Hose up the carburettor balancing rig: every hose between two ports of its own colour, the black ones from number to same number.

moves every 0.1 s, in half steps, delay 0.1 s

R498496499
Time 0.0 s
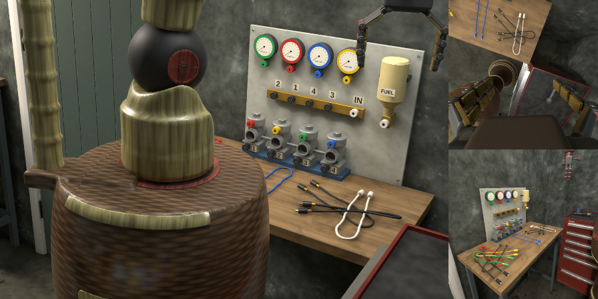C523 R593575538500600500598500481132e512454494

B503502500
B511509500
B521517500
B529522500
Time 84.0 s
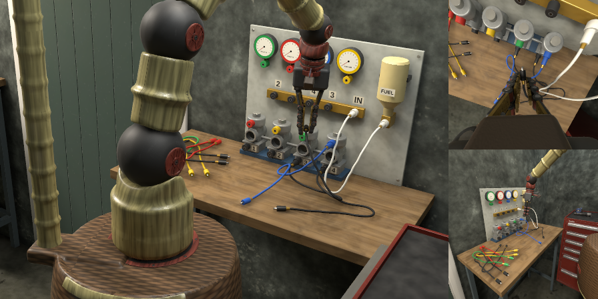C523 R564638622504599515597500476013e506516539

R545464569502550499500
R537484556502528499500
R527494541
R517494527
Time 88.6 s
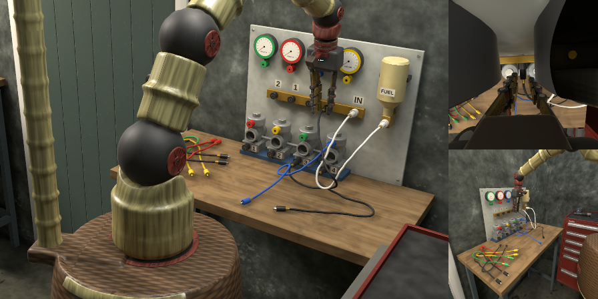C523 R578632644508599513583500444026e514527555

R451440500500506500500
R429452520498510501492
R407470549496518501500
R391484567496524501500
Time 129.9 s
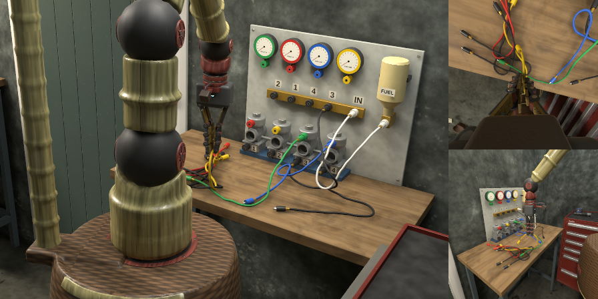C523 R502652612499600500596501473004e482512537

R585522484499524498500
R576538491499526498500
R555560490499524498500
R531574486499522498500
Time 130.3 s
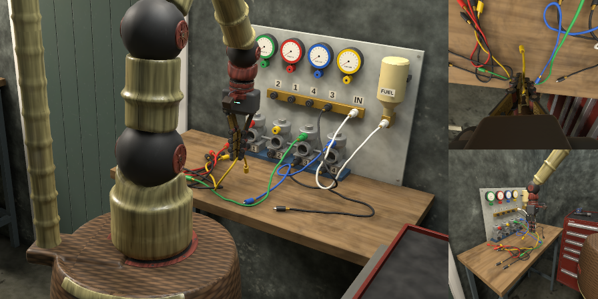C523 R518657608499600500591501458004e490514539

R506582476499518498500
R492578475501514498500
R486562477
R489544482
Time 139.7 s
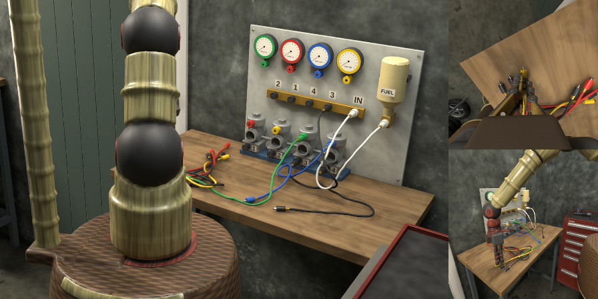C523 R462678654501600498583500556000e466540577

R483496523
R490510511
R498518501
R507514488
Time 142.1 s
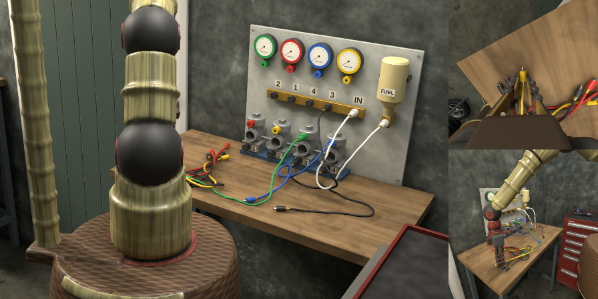C523 R462680654501600498583500556013e466540577

R503474497
R507448496
R522420488500508500500
R539410474501518502500
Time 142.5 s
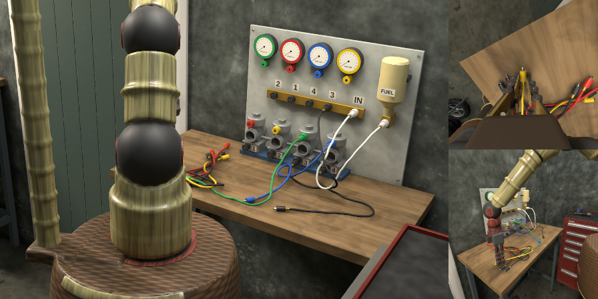C523 R462676654501600498583500556012e466537575

R560402460502528501500
R578402451502536501500
R593414443502544501500
R605430442502548501500
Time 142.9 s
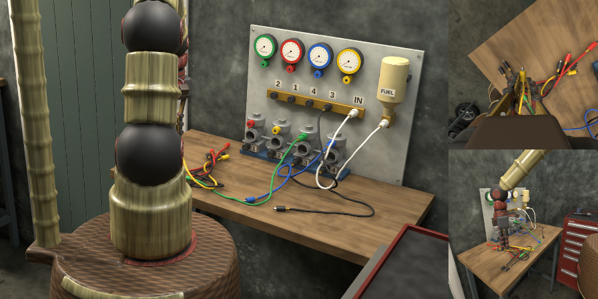C523 R473658647500600500591500541012e472525562

R615456443502550501500
R622480446504552499500
R627508447504554499500
R626526451503554497500
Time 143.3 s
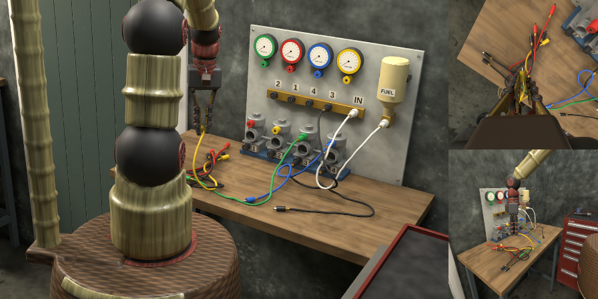C523 R495648636499600503600501508012e481517549

R624546462503552497500
R619560471503548497500
R607580483503542497500
R589592492503536497500
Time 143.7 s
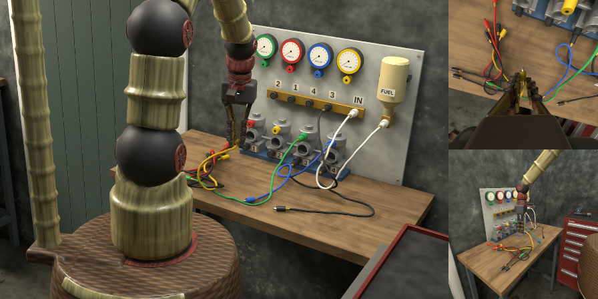C523 R519656628501600506596501473012e491519548

R564592498503526497500
R539582500503518497500
R518562499
R504544499
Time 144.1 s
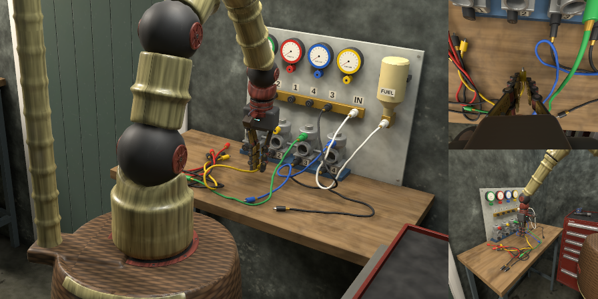C523 R533672627502600507590501455012e500529556

R498522499
R498506499
hold
hold
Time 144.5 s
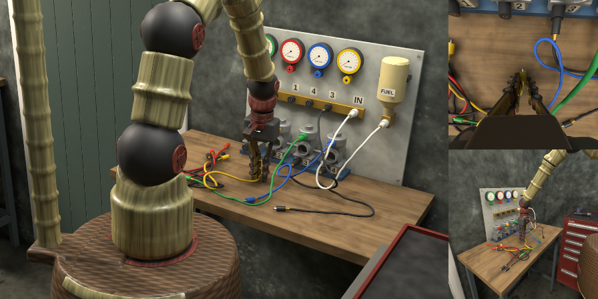C523 R534680627504600508588500453012e502532559

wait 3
R498498499
R496498499
hold
hold
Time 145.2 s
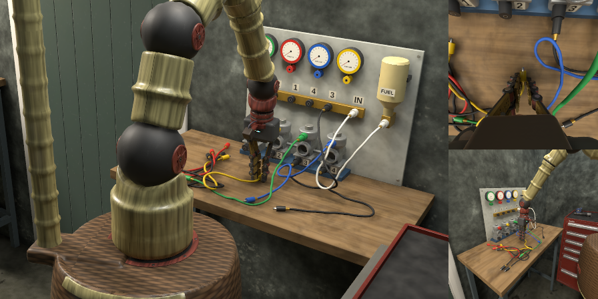C523 R534680627503600507588500453012e502532559

hold
hold
R499496498500500500514
hold
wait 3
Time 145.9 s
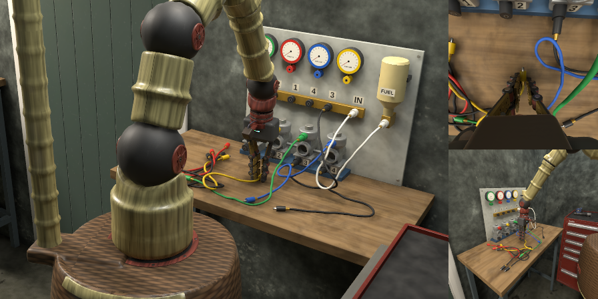C523 R534680627503600507588500453014e502532559

hold
hold
hold
R499488498500500500504
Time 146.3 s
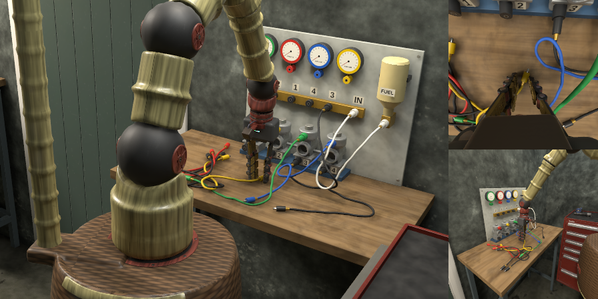C523 R534680627503600507588500453026e502532559

R499472498
R499452498
R499436498
R499436498
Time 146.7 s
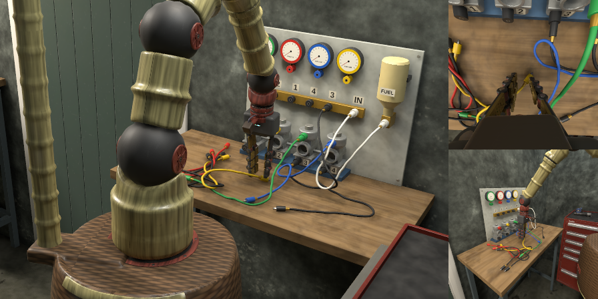C523 R534674627503600507588500453031e501530557

R499448498
R499466498
R500482500
hold
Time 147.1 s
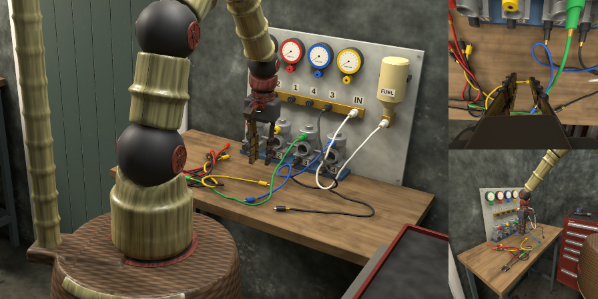C523 R534665627503600507588500453030e499525553

hold
hold
hold
hold
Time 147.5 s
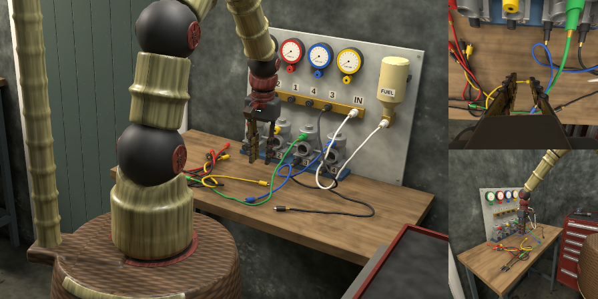C523 R534665627503600507588500453030e498524552

hold
hold
hold
hold
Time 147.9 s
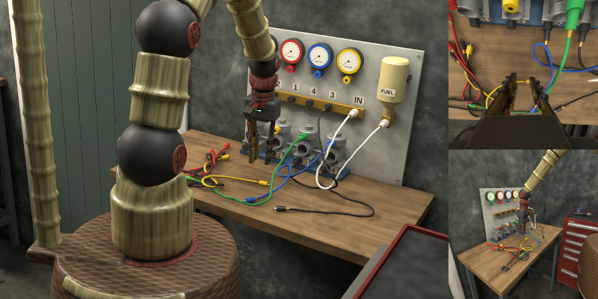C523 R534665627503600507588500453030e498524552

R488494501500498500490
R474492503500492500500
R448492507500480500500
R428494510500466500500
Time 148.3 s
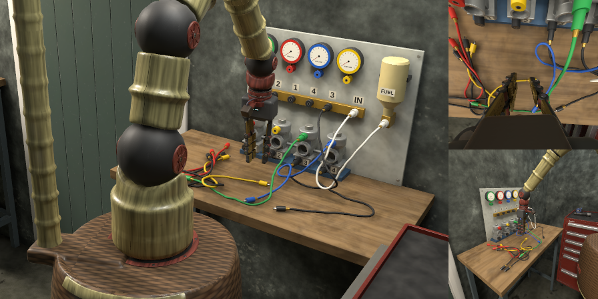C523 R531665628503600507590500457029e497524552

R406494514498448501500
R397492516498434501500
R393492517498426501500
R399492516498422501500
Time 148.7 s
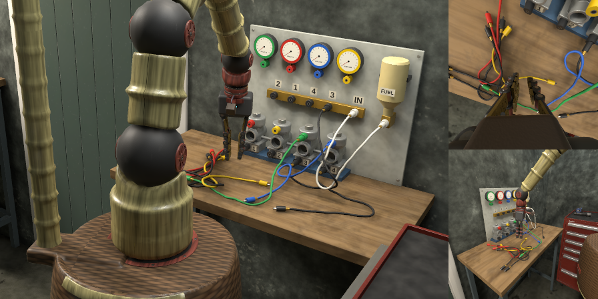C523 R512664631501600507600500493020e490523553

R403492515499420502500
R403492515499420502500
R399492516499422502500
R395494519498424501500
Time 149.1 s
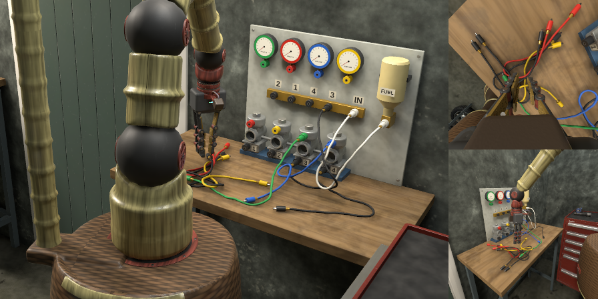C523 R492663635498600505589500546020e482522555

R397498518498432501500
R407504516500444500500
R432516509501464502500
R458526505501480502500
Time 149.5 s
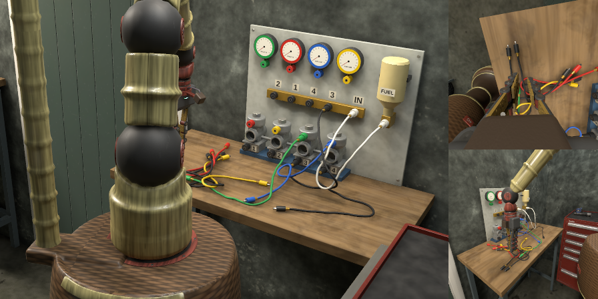C523 R472664639497600503560499580020e473524558

R480528503
R490524503501498502500
R497514503
R498508501
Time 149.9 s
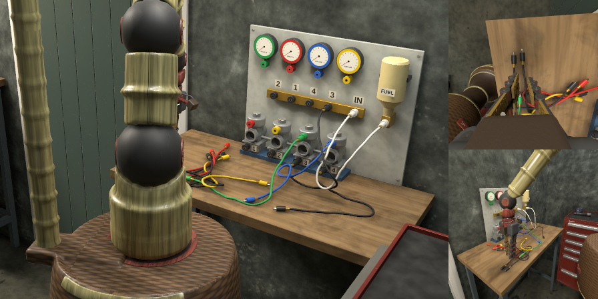C523 R467670640497600502555500583020e470527562

hold
hold
hold
hold
hold
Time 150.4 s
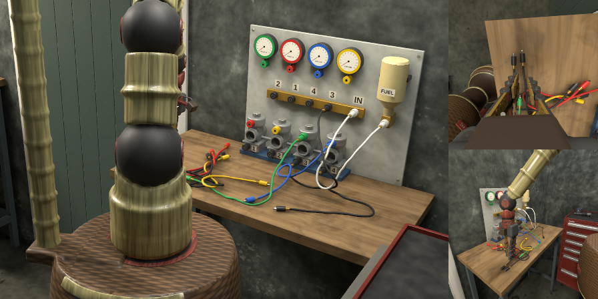C523 R467671640496600502556500583020e470528563

hold
R503496497
R505496497
hold
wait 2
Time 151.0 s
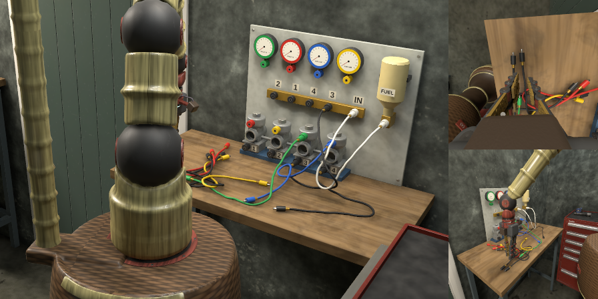C523 R467670640496600502556500583020e471528563

R496522501503498503497
R493546504504498507500
R495554503
R497538505502500501503
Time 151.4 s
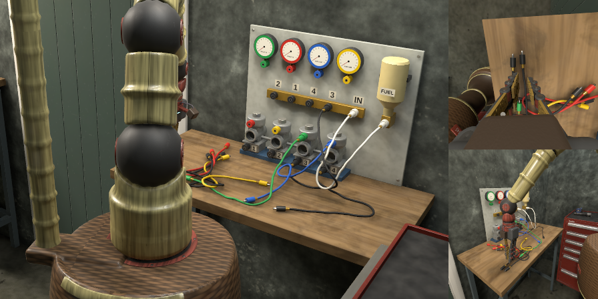C523 R466677641493600504555501584019e471530565

R494520500
R489504499
R486496504
R484496510
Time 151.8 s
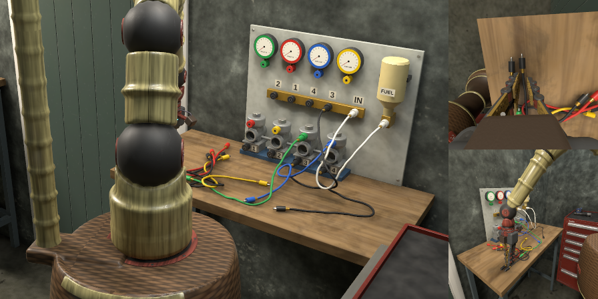C523 R465681642494600504555500584018e470533568

R483498513
R483498513
R482496509
R484496508
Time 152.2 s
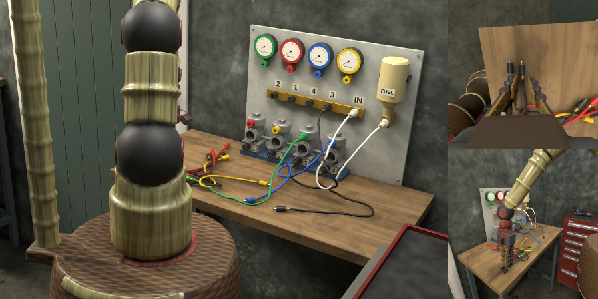C523 R461681645494600504555500584023e468535569

R491496504
hold
hold
R501496498501500502477
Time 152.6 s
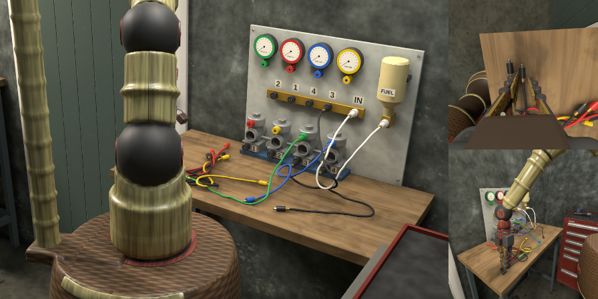C523 R459681646494600504555500584023e467535570

hold
hold
hold
hold
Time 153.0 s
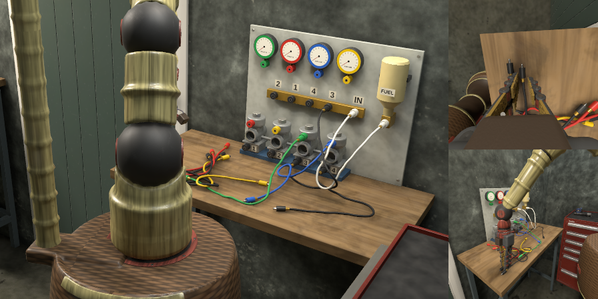C523 R459681646493600504555500584022e467535570

hold
hold
hold
hold
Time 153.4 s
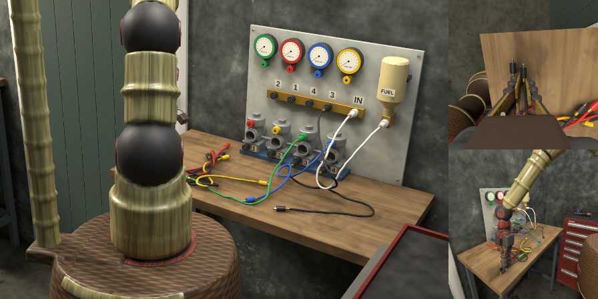C523 R459681646493600504555500584010e467535570

hold
hold
hold
hold
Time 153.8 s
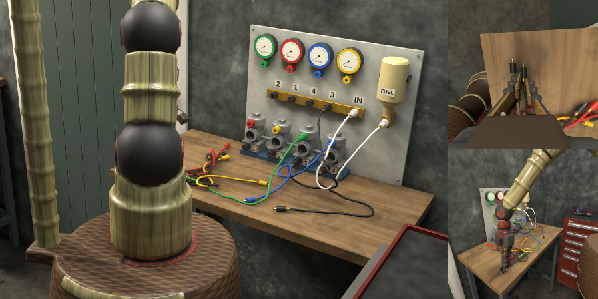C523 R459681646493600504555500584010e467535570

hold
hold
hold
hold
R507496504
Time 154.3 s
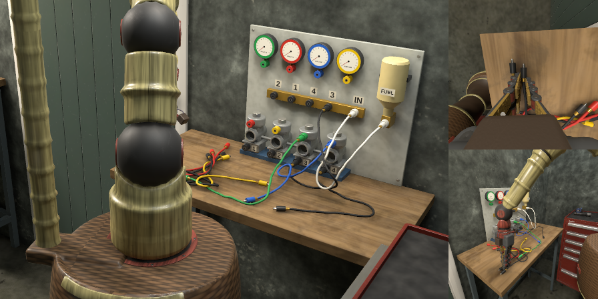C523 R459681646493600504555500584010e467535570

R511496512500500500512
hold
hold
R501498498
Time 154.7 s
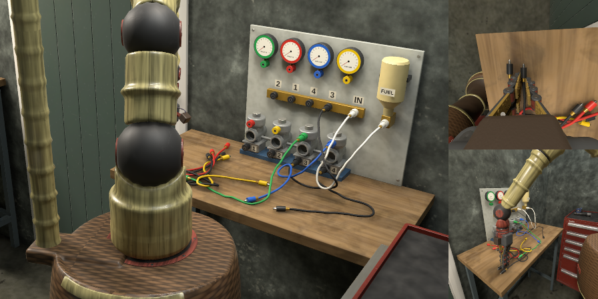C523 R460681648493600504555500584010e468536571

hold
hold
hold
R498496501
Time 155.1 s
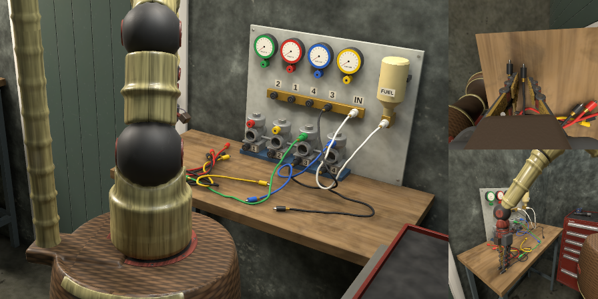C523 R460681648493600504555500584022e468536571

R494496502
R493496504
R493496504
hold
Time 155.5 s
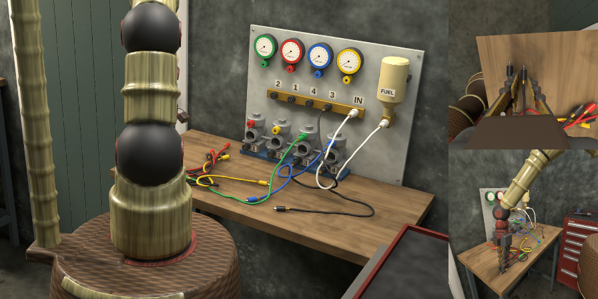C523 R459681648493600504555500584022e467536571

hold
hold
R501496498500500500478
hold
hold
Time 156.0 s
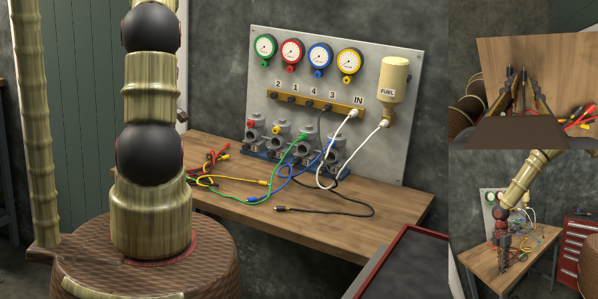C523 R459681649493600504555500584022e467537572

hold
hold
hold
hold
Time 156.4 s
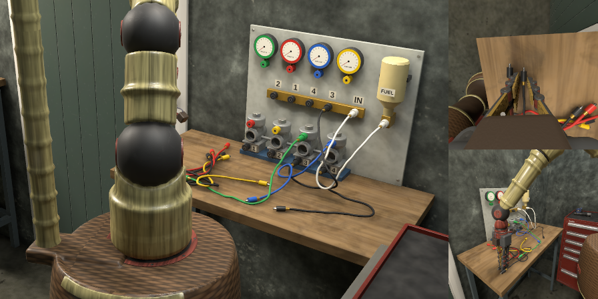C523 R459681649493600504555500584018e467537572

hold
hold
hold
hold
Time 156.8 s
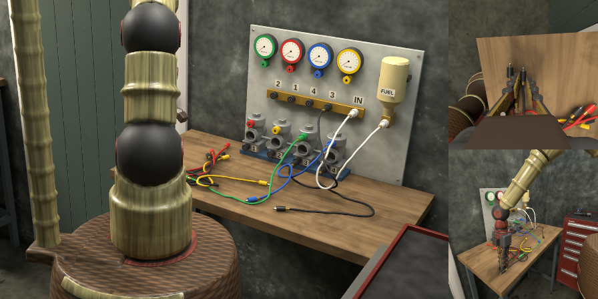C523 R459681649493600504555500584014e467537572

hold
hold
hold
R505474495
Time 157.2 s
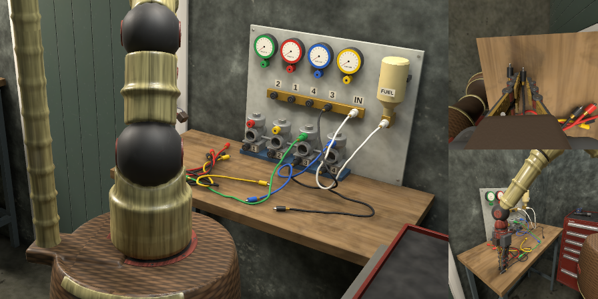C523 R459681649493600504555500584013e467537572

R512448491500502500500
R524418481502510499500
R537404468500520500500
R550392460500532500500
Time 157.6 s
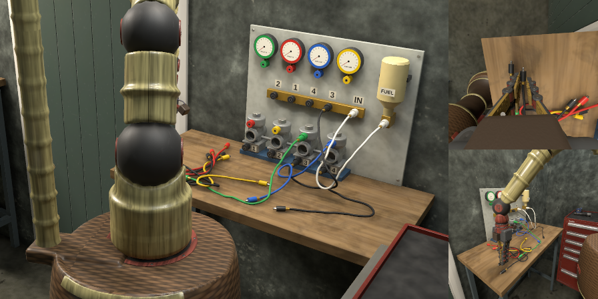C523 R461672647494600505557500582013e468531567

R559388456498540501500
R566390452498548501500
R572394450498552499500
R586410451498556499500
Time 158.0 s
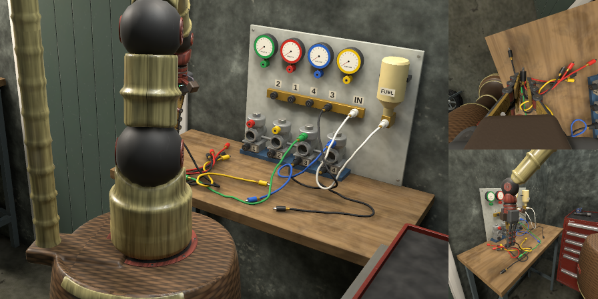C523 R471651639494600507576500565013e473518550

R604428455496558499500
R619458459496560499500
R629484465498562499500
R631512472498562499500
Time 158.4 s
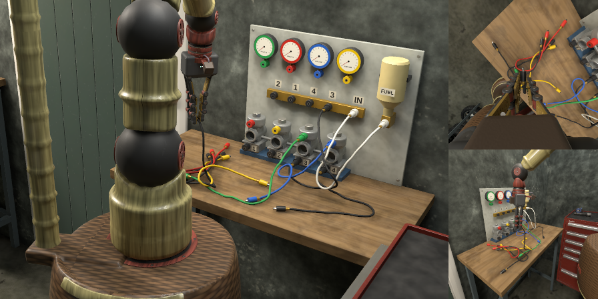C523 R491636630497600508595501531013e478511538

R627530482499562498500
R617558497499560498500
R601580513499558498500
R578602529498554499500
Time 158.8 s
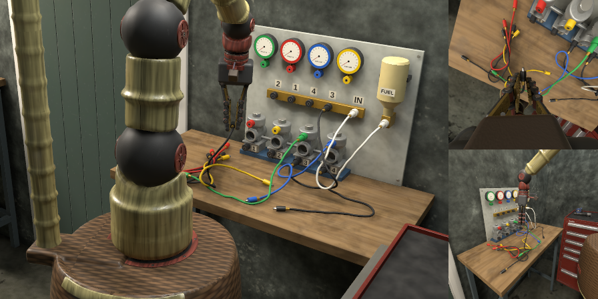C523 R516642627500600508599501489013e487513540

R557610543499548498500
R542610551501540498500
R539598554501534498500
R536572553501524498500
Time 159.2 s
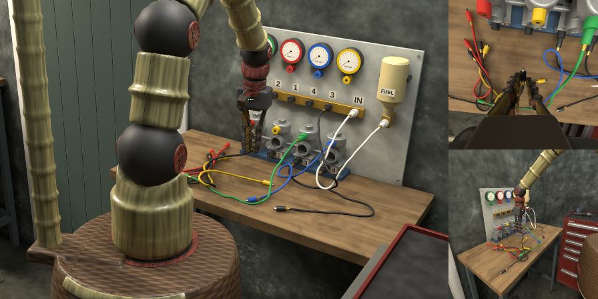C523 R529663635502600506591501457013e496526556

R533546549
R525520539504504499500
R517506527502502499500
R511498518
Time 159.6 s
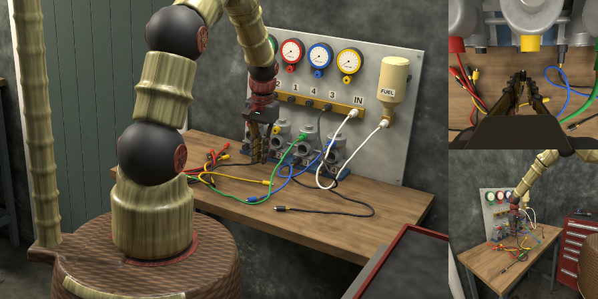C523 R536674645503600505585500448013e502536566

R507498511
R504498507
hold
R500498500
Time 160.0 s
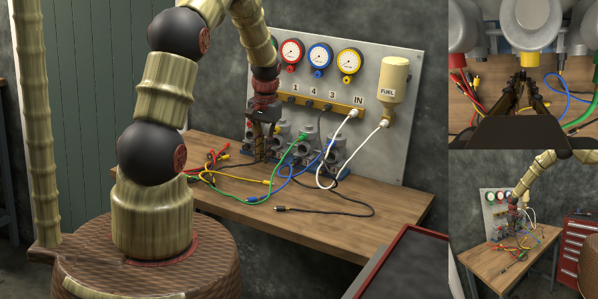C523 R537674648503600506585500447013e503538568

hold
hold
hold
hold
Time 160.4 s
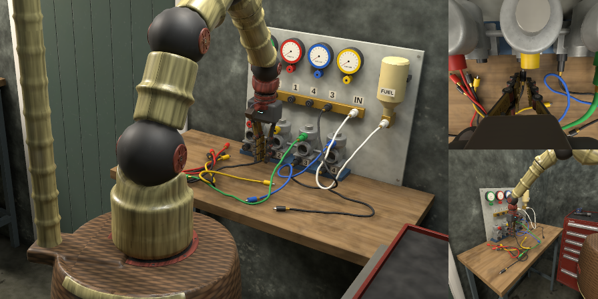C523 R538674648503600506585500447013e503538569

hold
R498496499
hold
hold
